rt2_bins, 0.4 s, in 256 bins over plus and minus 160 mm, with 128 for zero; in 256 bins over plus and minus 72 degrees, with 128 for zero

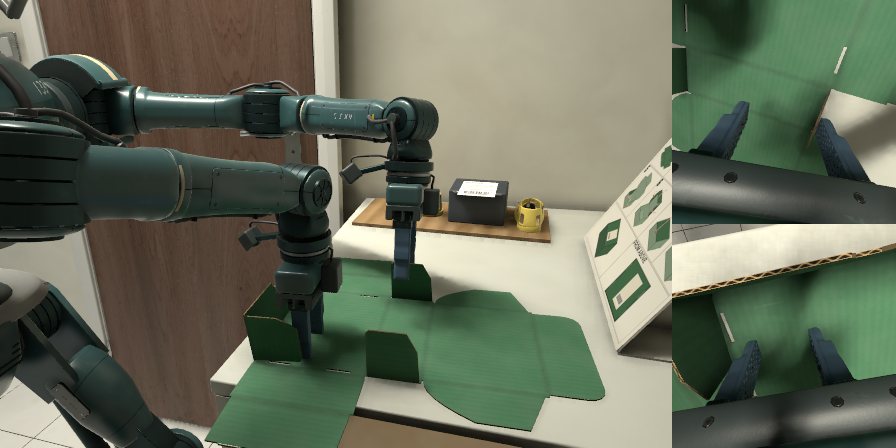R 491 36 14, 0 0 -100, 0 100 0, 50. L 607 147 79, 0 -20 -98, 2 98 -20, 69. Base. Camera 671 -523 382, -23 92 -33, 97 23 -3

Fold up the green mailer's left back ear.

0 128 128 128 128 128 128 139 128 110 107 123 128 128 163 128 128 128
